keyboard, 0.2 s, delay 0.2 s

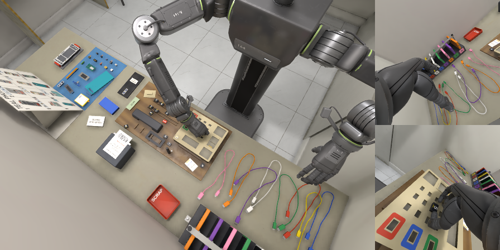R 30 871 305, 3 100 3, 82 -1 -58, 16, tips 14 19 91, 14 59 92, 5 37 58, -8 35 50, -18 33 46. L 347 609 105, 0 100 0, 58 0 81, 81, tips 13 10 103, 18 -89 104, 3 -90 105, -11 -90 102, -24 -88 86. Base. Camera 1738, -3 93 36, 100 3 0

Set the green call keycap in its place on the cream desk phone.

R> a12 r3 w16 e10 x2 ring 0 0 2
